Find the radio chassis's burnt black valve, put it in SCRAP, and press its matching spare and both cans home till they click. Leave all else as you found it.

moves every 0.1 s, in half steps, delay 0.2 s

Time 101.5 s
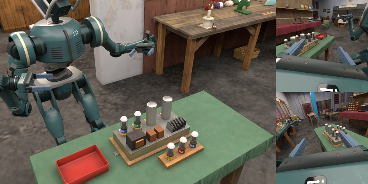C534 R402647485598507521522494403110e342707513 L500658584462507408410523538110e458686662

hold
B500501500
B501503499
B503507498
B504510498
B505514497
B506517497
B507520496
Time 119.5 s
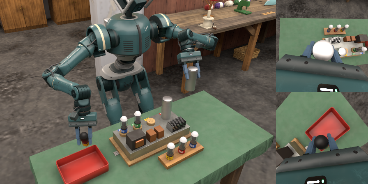C534 R441695432502592462400500494035e395657511 L567655511517577438404499472050e605642596

hold
R497500500
hold
hold
R498528493
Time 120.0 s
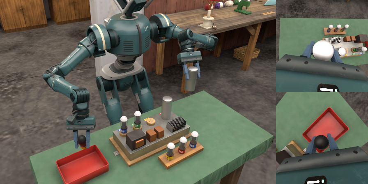C534 R440696432501593462400500496035e395657512 L567655511517577438404499472050e605642596

R494556488
R492574487
R494576488500500500500
R498562483
R501540476
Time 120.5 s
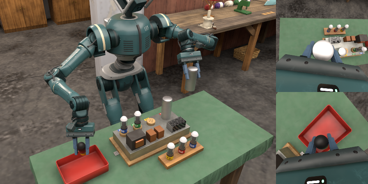C534 R439709429501593463400500496035e396661512 L567655511517577438404499472050e605642596

R502530471
R502532471
R501540476
R500534477500500500512 L498500499
R502518487
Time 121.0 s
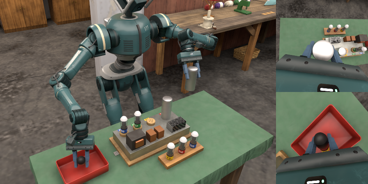C534 R439719422501593463400500496036e404665509 L567655511517577438404499472050e605642596

hold
hold
hold
hold
hold
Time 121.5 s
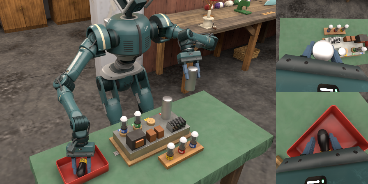C534 R439723420501593463400500496048e406666508 L567655511517577438404499472050e605642596

R498470499500500500507
R500438500
R503412502
R511402506500498500500
R534408511500492500500
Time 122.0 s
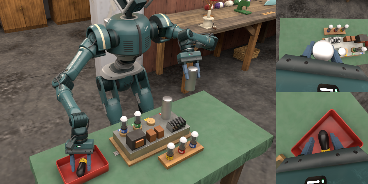C534 R439714420501593462400500496055e404662508 L567655511517577438404499472050e605642596

R561424518500488500500
R585450523498484499500
R598474529498482499500
R604488531498480499500
R606490529498478499500
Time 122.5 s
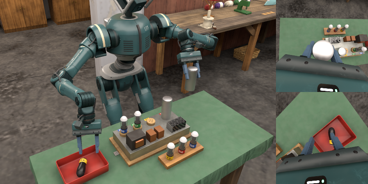C534 R454693424506592462401500486055e409659504 L567655511517577438404499472050e605642595

R606490529498478499500
R606490529498480499500
R606490529498480499500
R606490529498480499500
R604490531497480500500
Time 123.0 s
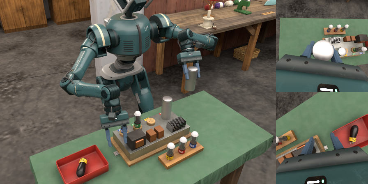C534 R484691433514592462406501467055e423660500 L567655511517577438404499472050e605642595

R604490531498480499500
R607494530498480499500
R606500529498482499500e577502500
R601510525498488499500
R590520523500492500500
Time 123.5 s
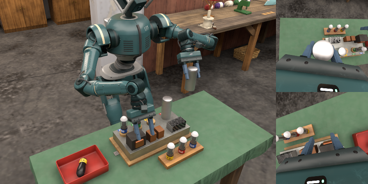C534 R513689441521591464414500449055e442660498 L567655511517577438404499472050e605642595

R566520515
R541514508
R522508504
R510504503
R504502501
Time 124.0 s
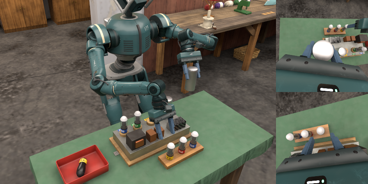C534 R532693446523591465417500445055e455660500 L567655511517577438404499472050e605642596

hold
hold
hold
R503528490
R507556480500502500500
R514570475502504501500
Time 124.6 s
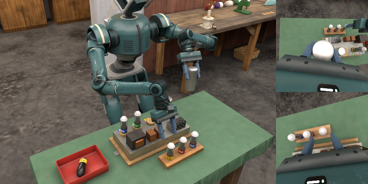C534 R533694445523591465417500445055e456660500 L567655511517577438404499472050e605642596

R515570474
R515562476
R512550481
R508528489
hold
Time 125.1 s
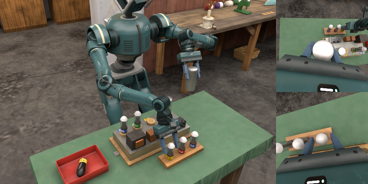C534 R536712439522591465416500446055e465662504 L567655511517577438404499472050e605642596

hold
R498500499500500500470
hold
hold
hold
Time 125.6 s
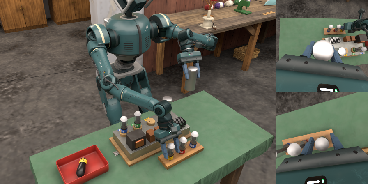C534 R536714438522591465416500446050e466662504 L567655511517577438404499472050e605642596

hold
hold
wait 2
R500478500
R500452500
R499428502
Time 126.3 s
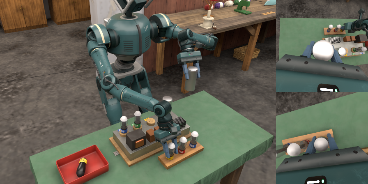C534 R536714438522591465416500446035e466661504 L567655511517577438404499472050e605642596

R498414503
R498400503
R494398511e494468488
R484412538
R472436564
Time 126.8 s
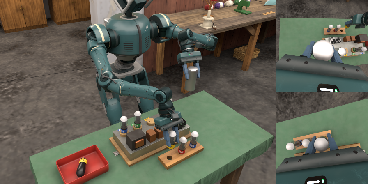C534 R536691439522591465416500446035e463653500 L567655511517577438404499472050e605642596

R464468585
R460492597
R459502602
R459504602502500501500e444520501
R459508602e442502497
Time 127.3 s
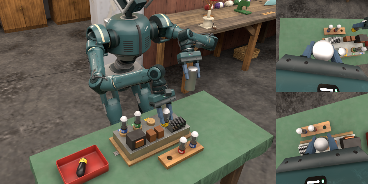C534 R528679459522591465416500446035e448660498 L567655511517577438404499472050e605642596

R461518598e445488494
R469544579e454494498
R479566554503500502500e467516508
R490564530e482524511
R497544510
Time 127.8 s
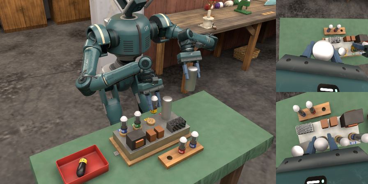C534 R518685483522591465415499447035e435661498 L567655511517577438404499472050e605642596

R499524502
R500512500
hold
R500502500
hold
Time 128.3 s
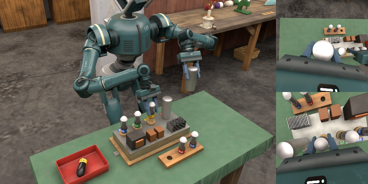C534 R517693486521591466416499446035e433663500 L567655511517577438404499472050e605642596

hold
R500506500
R500512497
R500514497
R500514500
R500514500
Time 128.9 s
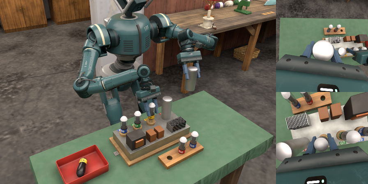C534 R517695485521591466416499446035e433664500 L567655511517577438404499472050e605642596

R498512499500502500500
R498510499
hold
hold
R500518500
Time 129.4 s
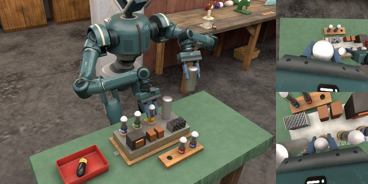C534 R517697485522591465415500447035e432665500 L567655511517577438404499472050e605642596

R500528500
R500532500
R500536500
R499532502
R499528502
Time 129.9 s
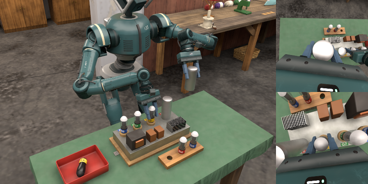C534 R517699485522591464415500447035e432666501 L567655511517576438404499472050e605642596

R499522502
R500514500
R500506500
R500498500
hold
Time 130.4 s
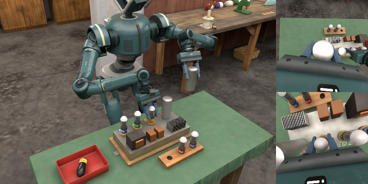C534 R517699485522591465415500447035e432666501 L567655511517577438404499472050e605642596

R500496500
hold
hold
R500498500500500500513
hold
hold
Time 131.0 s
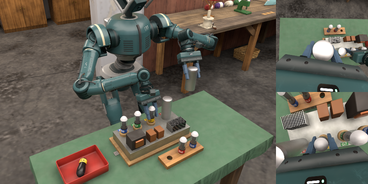C534 R517699485522591465415500447040e432666501 L567655511517577438404499472050e605642596

R499498502500500500507
R494478511
R488454519 L497500498
R485430524 L475498486
R479414524e499454482 L449496472
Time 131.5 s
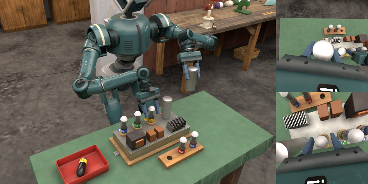C534 R516694488522591465415500447055e432664500 L567655511517577438404499472050e605642595

R460420520497496498500e472444484 L426494459
R440436510494492495500e436456495 L412492451
R421460496490490493500 L405492447
R409480485487488490500 L405492447
R404490481486486489500 L405492447
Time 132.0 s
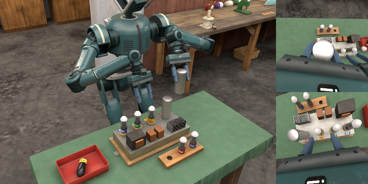C534 R503675491527589462418501443055e419653498 L547654499517577439404499472050e592639577

R406490482486486489500 L406492449
R406490482486486489500 L408498449497500500500
R406490482487486488500 L415510454
R408488483487486488500 L440536467
R412488484486486489500 L468560483
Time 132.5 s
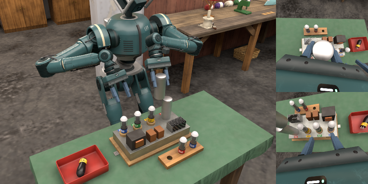C534 R477672485542579455426501433055e380638521 L521653485518577438404499472050e570635561

R428490486489490492500e452406611 L490572493
R447490490492492491500 L498576499
R470494493 L500582500
L499582502
L500564500
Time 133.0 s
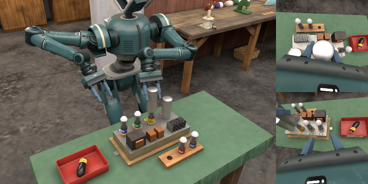C534 R459669482552571452432500426055e367616546 L517673483517576438404499472050e567645560

L502542501
L502524501
L500512500
hold
hold
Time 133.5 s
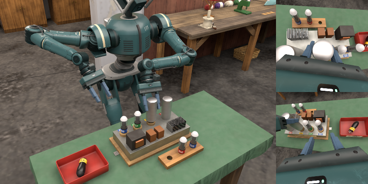C534 R459669482552571452432500427055e367616546 L517684483517576438404499472050e567650562

hold
L500502500500500497500
L502504501
L502508501500500497500
L502512501
L500514500
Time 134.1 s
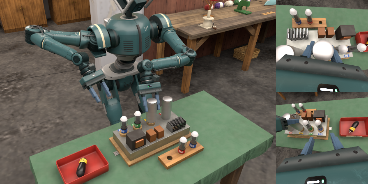C534 R459669482552571452432500427055e367616546 L517685483519576438404501472050e567651562

L501514498
L500510500
hold
hold
hold
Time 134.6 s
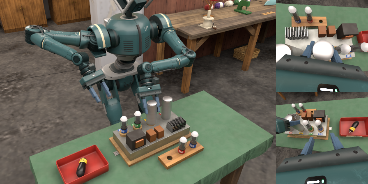C534 R459669482552571452432500427055e367616546 L517688483519576438404501472050e567652562

L500512500
L500524500
L500530500
L502532501501500498500
L503534500
L502530501
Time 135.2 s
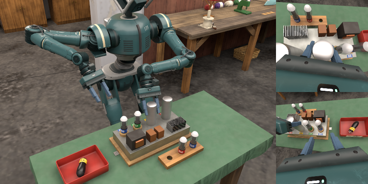C534 R459669482552571452432500427055e367616546 L517690483519575437404501472050e567653562

L502522501
L502510501
L502502501
L502494501
L500492500
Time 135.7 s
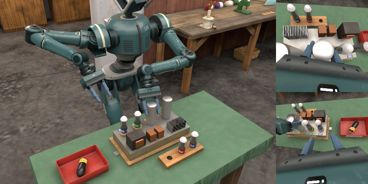C534 R459669482552571452432500427055e367616546 L517690483519575437404500472050e567654562

L500490500
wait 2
L500494500501500498514
L499498502500500500500
hold
L499502504503500500511
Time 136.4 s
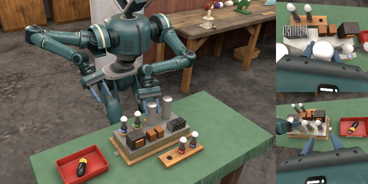C534 R459669482552571452432500427055e367616546 L517690483518575437404500472055e567653562

L496486515
L491466528
L488446539
L488432546500500500500
L488426549
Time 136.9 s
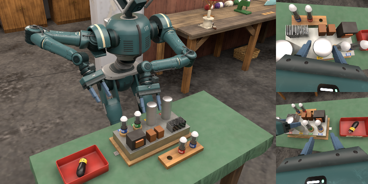C534 R459669482552571452432500427055e367616546 L516685487518576437404500472070e569651562

L494424548e514454498
L506426545e523440502
L519430542e527448508
L524444531e523462510
L520460520e518466509
